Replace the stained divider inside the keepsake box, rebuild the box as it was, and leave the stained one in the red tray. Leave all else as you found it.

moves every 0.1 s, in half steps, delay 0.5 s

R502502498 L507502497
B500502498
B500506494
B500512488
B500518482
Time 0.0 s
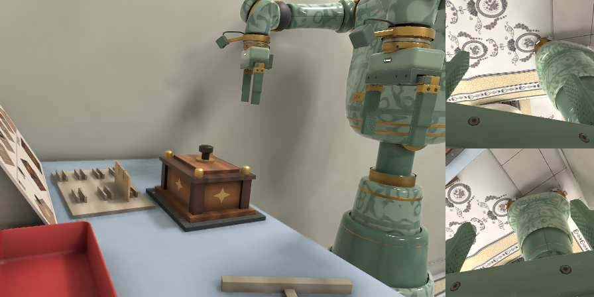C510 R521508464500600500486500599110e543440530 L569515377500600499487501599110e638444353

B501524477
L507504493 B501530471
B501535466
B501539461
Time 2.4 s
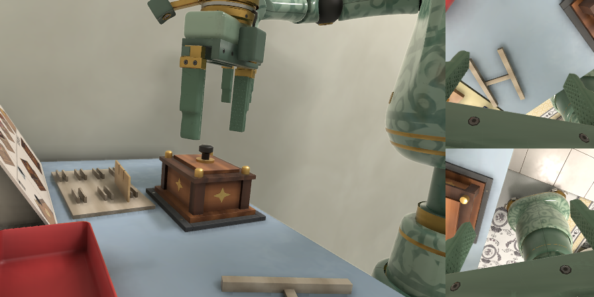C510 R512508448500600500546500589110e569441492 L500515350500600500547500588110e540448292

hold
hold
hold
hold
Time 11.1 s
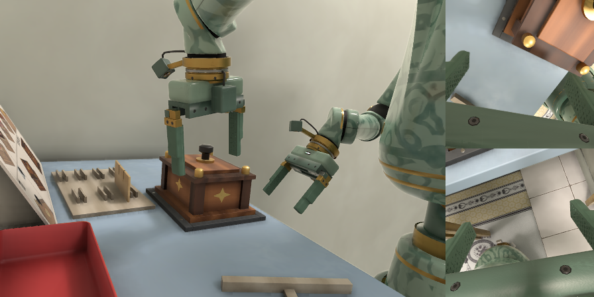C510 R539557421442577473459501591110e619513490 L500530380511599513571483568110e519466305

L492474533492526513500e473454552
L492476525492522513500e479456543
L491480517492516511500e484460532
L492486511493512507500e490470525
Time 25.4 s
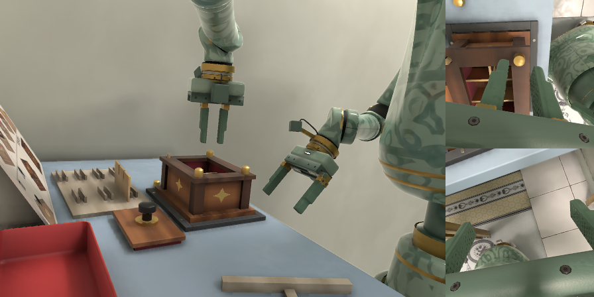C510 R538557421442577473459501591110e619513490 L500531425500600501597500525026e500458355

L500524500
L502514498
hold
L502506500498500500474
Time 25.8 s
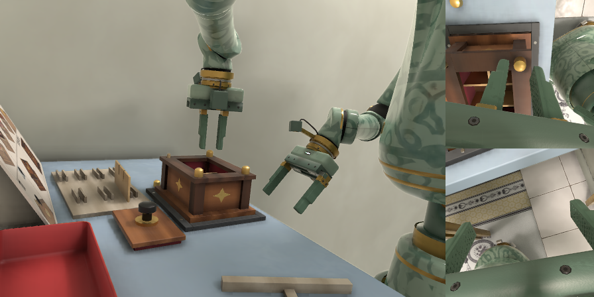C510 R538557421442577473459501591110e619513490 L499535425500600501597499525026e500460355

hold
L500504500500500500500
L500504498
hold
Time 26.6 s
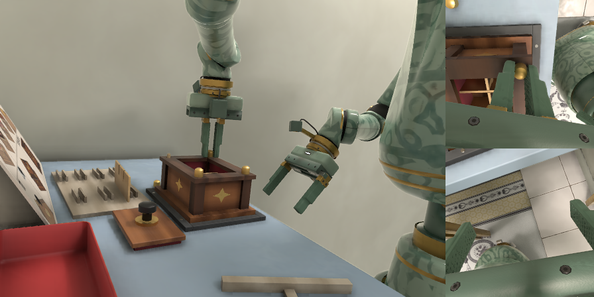C510 R539557421442577473459501591110e619513490 L499538425500600500597500525013e501462356

L502504498519500505500
L500504498520500503500
L500502498516500503500
L500498498
L502494500498500500500
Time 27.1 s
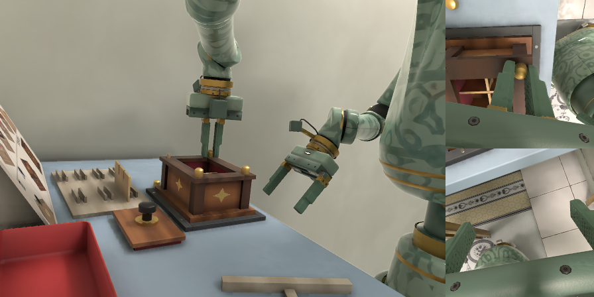C510 R539557421442577473459501591110e619513490 L499538426499600504597500525013e501463353

L500492500494500499500
L500492500492500499500
hold
hold
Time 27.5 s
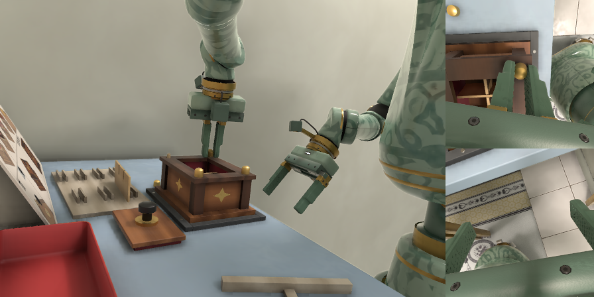C510 R539557421442577473459501591110e619513490 L499538425496599516597500525013e501464347

hold
L502492500496500499500
L498482502490500498500
L482476511485500495500
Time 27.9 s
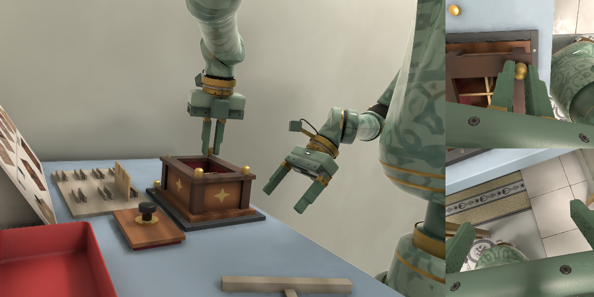C510 R539557421442577473459501591110e619513490 L499536425497599512597500525013e501463349

L464484522483500495500
L445520535487500496500
L436564542
L445596535
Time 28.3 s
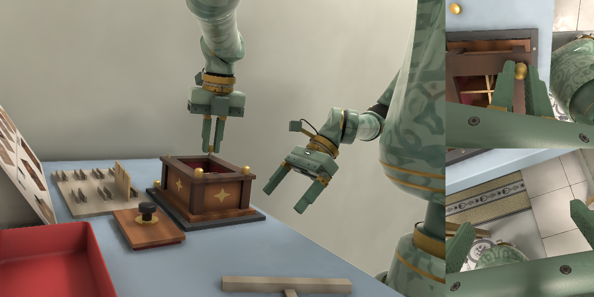C510 R538557421442577473459501591110e619513490 L499534425497600509597500525013e500461351

L461602524
L480588511
L491568505
L498546502e510516514
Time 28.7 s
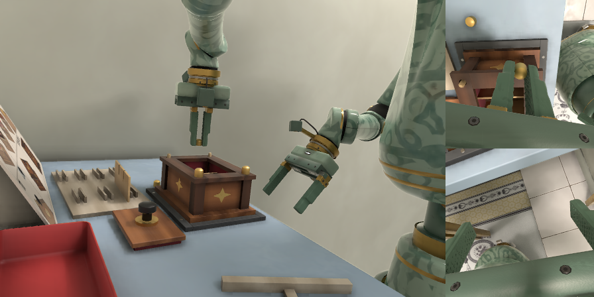C510 R539557421442577473459501591110e619513490 L489538432501600500597499525013e501463364

L500528500502500502513
hold
L502506500500500500500
hold
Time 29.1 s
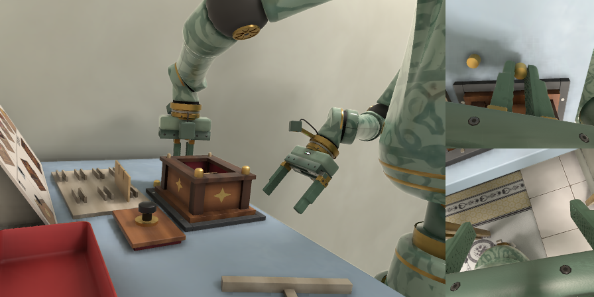C510 R539557421442577473459501591110e619513490 L484555435501600500597499525013e507473372

hold
L500502500
hold
hold
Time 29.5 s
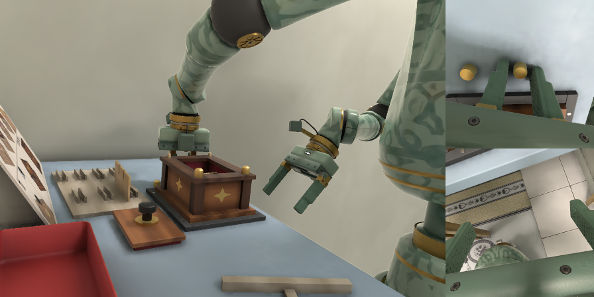C510 R538557421442577473459501591110e619513490 L484559435500600500597500525026e507474373

L500490500
L500474498
L500448498
L505424495
L515404482
L528398466
L544412445
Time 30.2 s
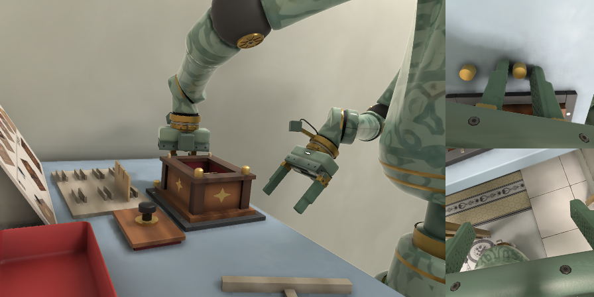C510 R538557421442577473459501591110e619513490 L484557435500600500597500525026e507473373

L561434427
L571458415
L578478408
L581492404
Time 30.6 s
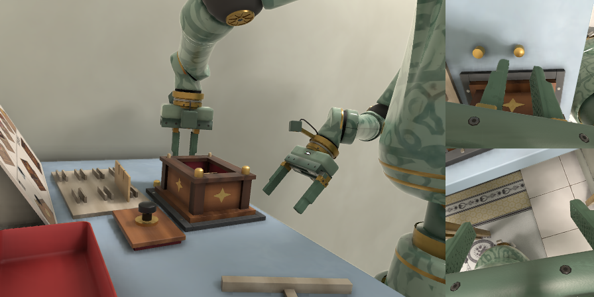C510 R538557421442577473459502591110e619513490 L485543434500600501597500525026e503466367

L579498406
L571506415
L558514431
L538524458
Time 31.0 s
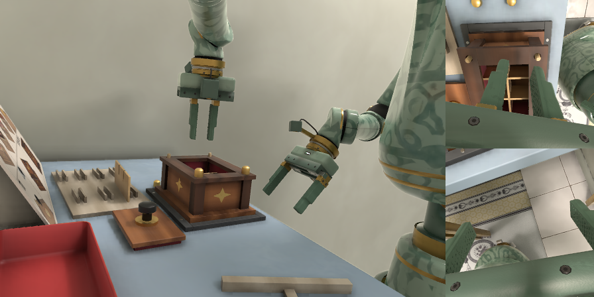C510 R538557421442577472459502591110e619513490 L498527418499600501597500525026e500456345

L517528481
L505520495
hold
hold
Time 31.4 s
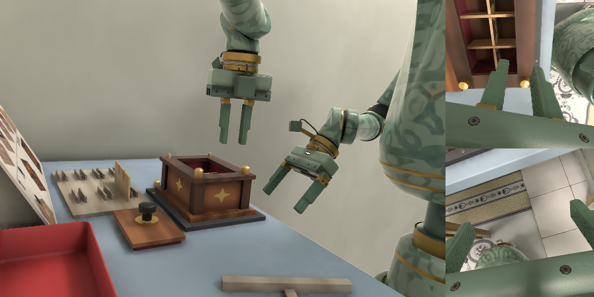C510 R539557421442577473459501591110e619513490 L513527400500600501597500525026e503455329

hold
L502510500
L502520498
L500528498
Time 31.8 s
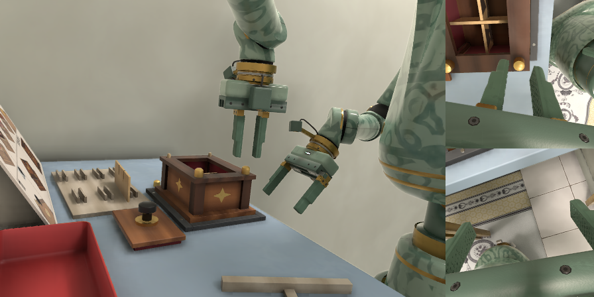C510 R538557421442577473459501591110e619513490 L516531396500600500597500525026e504457327

L500532498
L500530500
L502524500
hold
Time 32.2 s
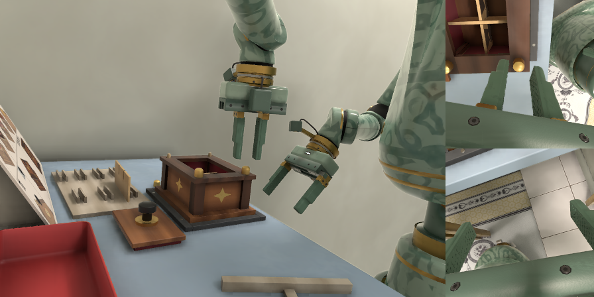C510 R539557421442577473459501591110e619513490 L517532396500600500597500525026e504458328

L500506500
L500506500500500500474
hold
hold
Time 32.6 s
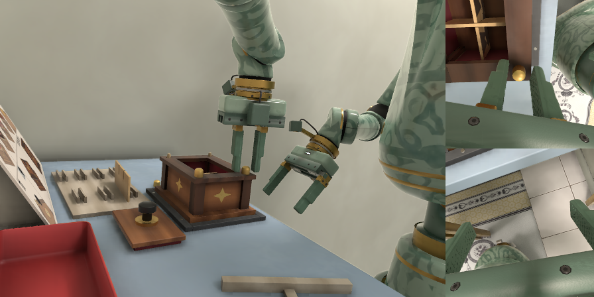C510 R538557421442577473459501591110e619513490 L517538396500600500597500525026e504461328

hold
hold
hold
L502504500496500499500
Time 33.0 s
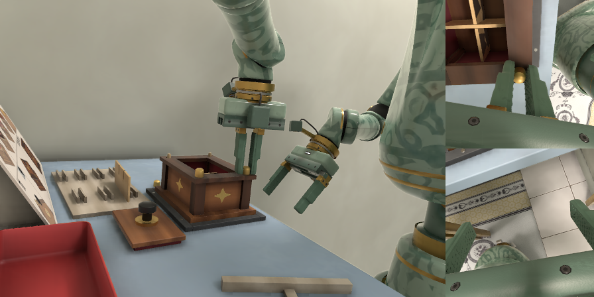C510 R539557421442577473459501591110e619513490 L516538396500600500597500525013e504461328

L502504500492500499500e491488519
L500504500487500496500e488488533
L500502500481500495500
L500502500479500494500
L500502500485500495500
L500498500
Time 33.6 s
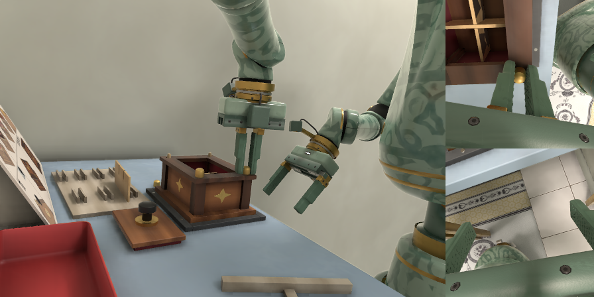C510 R539557421442577473459501591110e619513490 L517538396500600498597500525013e504460330

L500494498500500502500
L500492498506500503500
L500492500508500501500
hold
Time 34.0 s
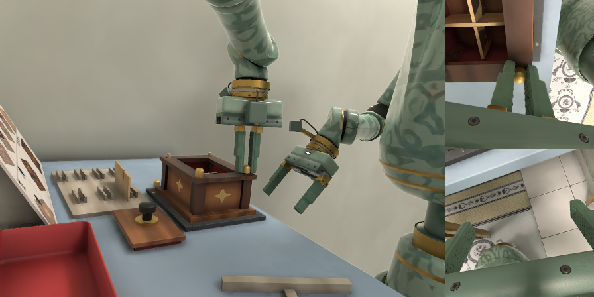C510 R538557421442577473459501591110e619513490 L517538396504599485597499525013e501458338

hold
hold
L502492498504500503500
L501482494510500504500
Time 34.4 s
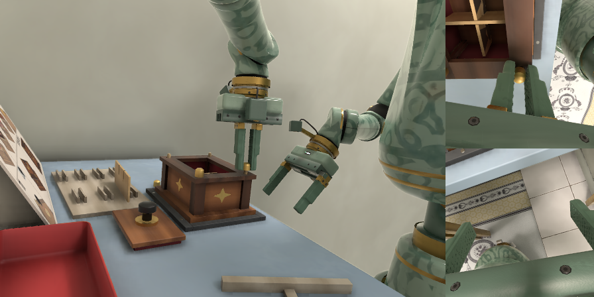C510 R539557421442577473459501591110e619513490 L516536396503599488597500525013e502458336

L498476475515500505500
L496486453518500503500
L494522430512500502500
L491564419
L493594432
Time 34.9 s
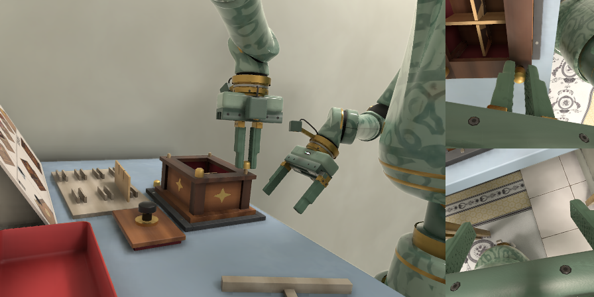C510 R538557421442577473459501591110e619513490 L517535396503599489597500525013e502457335

L494604452
L496590475
L500568490
L501542496
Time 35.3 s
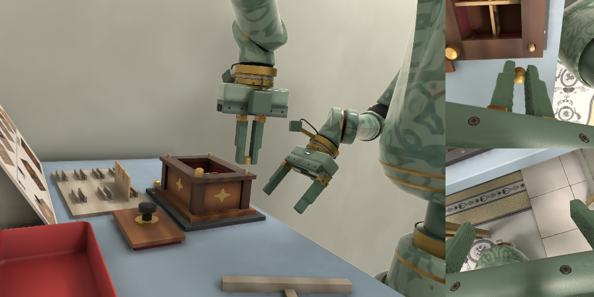C510 R539557421442577473459501591110e619513490 L515535385500600500597500525013e509457316

L500526500500500500513
L500512500
hold
hold
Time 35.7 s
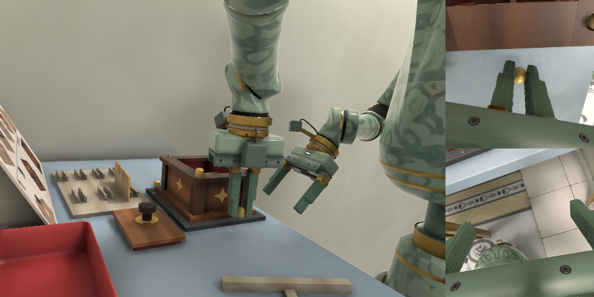C510 R538557421442577473459501591110e619513490 L514554376501600499597500525013e512464314

hold
hold
L502492500
L502472500
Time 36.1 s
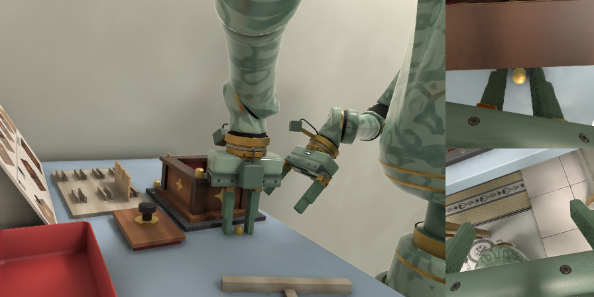C510 R539557421442576473459501591110e619513490 L514558376500600500597500525026e512466315

L496438501
L489410504
L469394515
L445394525500500500500
L427414534
L423442536500500500500e477468531
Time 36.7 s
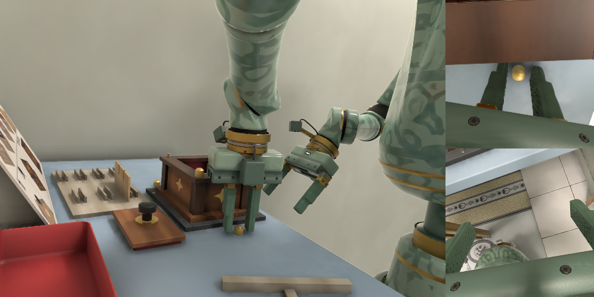C510 R538557421442577473459501591110e619513490 L514554376501600500597500525026e512463313

L445482527
L471512513
L491518505
L498510500
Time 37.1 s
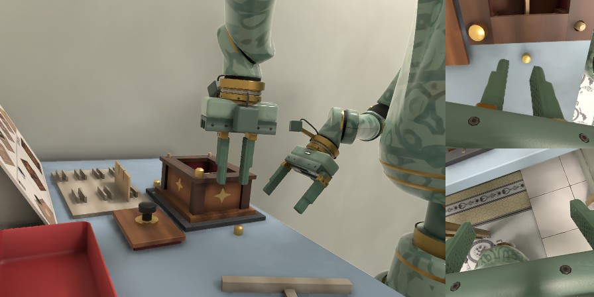C510 R539557421442576473459501591110e619513490 L506533380500600500597500525026e511454312

hold
hold
L500510500
L500520498
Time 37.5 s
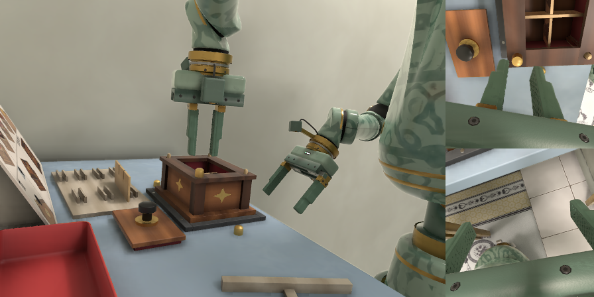C510 R538557421442577473459501591110e619513490 L496530384500600500597500525026e508453317

L502528498
L500532498
L500530500
L500524500
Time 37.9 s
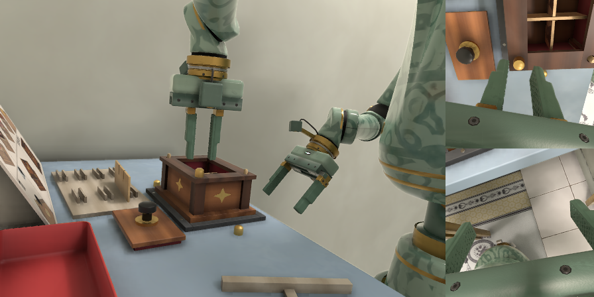C510 R539557421442577473459501591110e619513490 L496531384500600500597500525026e508453317

L502514500
hold
L500504500502498500474
hold
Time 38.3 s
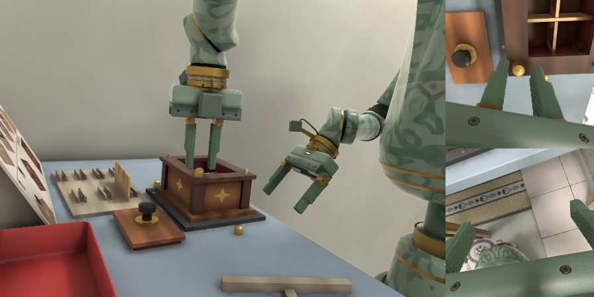C510 R538557421442577473459501591110e619513490 L496535384500600500597500525026e508455318

hold
hold
hold
hold
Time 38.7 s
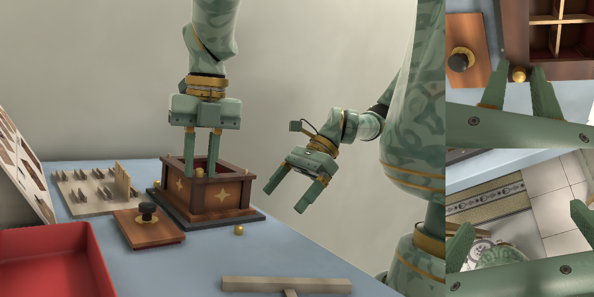C510 R539557421442577473459501591110e619513490 L496538384500600500597500525026e508457318

L500504500496500499500
L500504500492500499500
L500504500484500497500
L500502498479500494500
L502502500479500494500
L500502500485500495500
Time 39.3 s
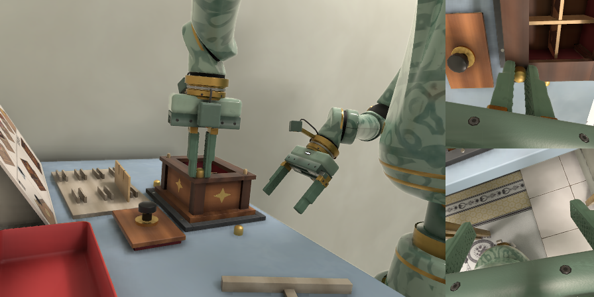C510 R539557421442577473459501591110e619513490 L496538384500600501597500526013e508457318

L500498500
L502494498500500500500
L502492500506500503500
L502492500508500503500
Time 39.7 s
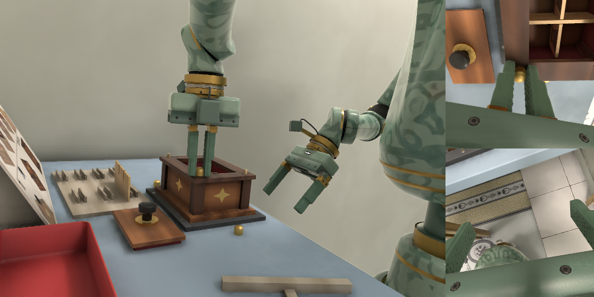C510 R539557421442577473459501591110e619513490 L496538384503599489597500526013e505456325

hold
hold
L500502500
hold
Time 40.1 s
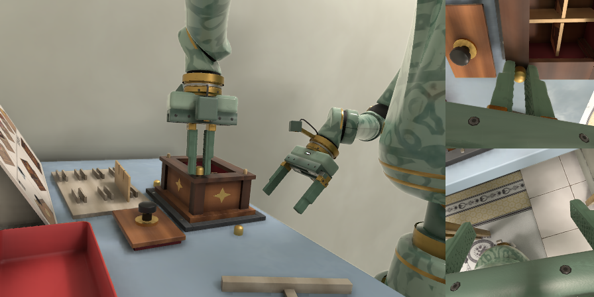C510 R538557421442577473459501591110e619513490 L496537384504599486597500526013e504456325

L500500498502500500500
L500492498504500501500
L503482496510500502500
L510476479515500505500
L517484458517500505500
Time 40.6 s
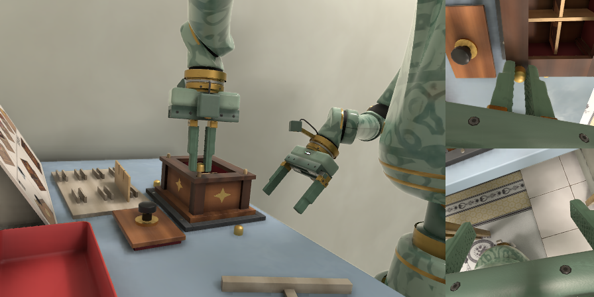C510 R538557421442577473459501591110e619513490 L496536384503599488597500526013e505455324

L527524436512500502500
L530568428
L526596440
L518602456500500500500
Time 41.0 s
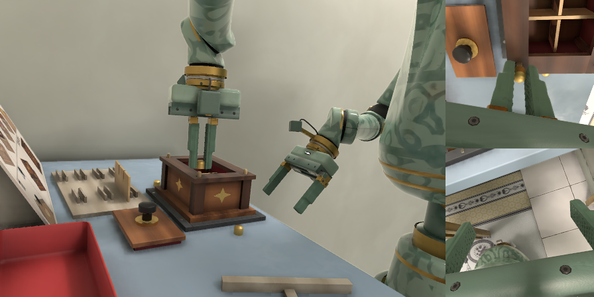C510 R538557421442577473459502591110e619513490 L497533384502600493597500526013e507454318

L510588477
L504568490
L502544498
L500526500500500500513
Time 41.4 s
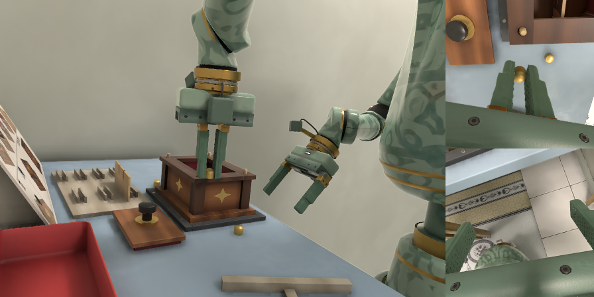C510 R539557421442577473459501591110e619513490 L502540371500600500597500526013e515456306

L500512500
hold
hold
hold
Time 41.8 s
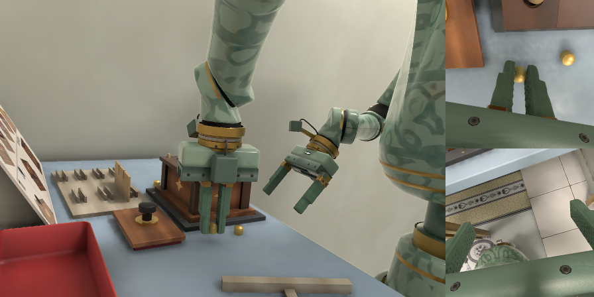C510 R538557421442577473459501591110e619513490 L504557366501600500597499526013e515462308

hold
R492498488500498502460 L500496498
R484494475497498504460 L500480498
R467486454497494508460 L500450502
R456478434496492511460 L505426509500504500500
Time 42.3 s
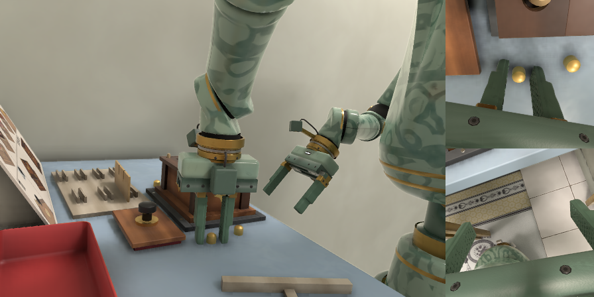C510 R539557421442576473459501591110e619513490 L504558367500600500597500526026e515462309

R450474425496490513467 L514410527500514500500e497462491
R452474427494490513500 L524410551500528500532
R463480445494492511500 L534428577500540500500
R477488466497496508500 L543454594500550500500
R489496484 L543472596500550500500
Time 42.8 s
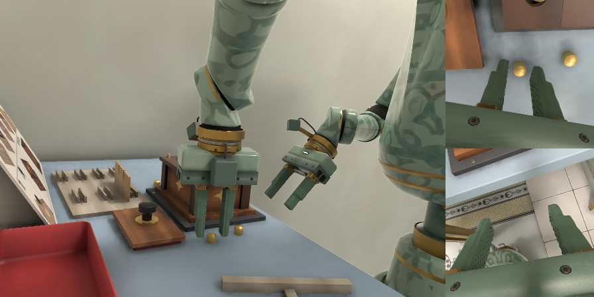C510 R534555414440574470456501590049e614514484 L504551367500600500597500526026e516458306

L538482586500544502500
L526492559500532500500
R502502500 L518496536500520500500
Re495494507 L508498515
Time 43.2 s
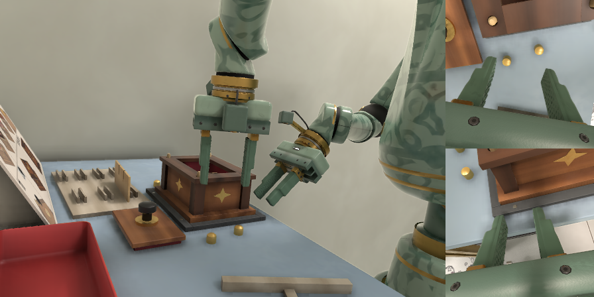C510 R525550401436568463451500587031e607514476 L509535379500600501600500504058e511455313

L503500505
L500502500500500500500
hold
R500502500 L500504500
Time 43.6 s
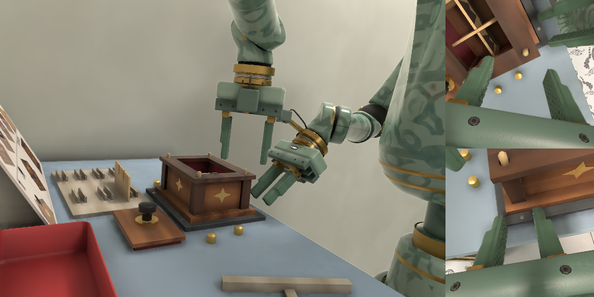C510 R524549400435567463451500587031e606514475 L516531394500600500597500476058e504457326

R494502497 L500512502
R487502494 L500522502
R479502490 L500532502
R478504488 L500536500
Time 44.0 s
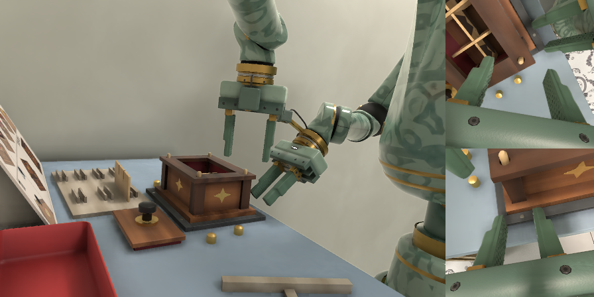C510 R524549400435567463451500587031e605513476 L516531395500600500597500474058e504457327

R480502488 L500534500
R483502493 L502526500
R490502496 L502514500
L502506500500502500500
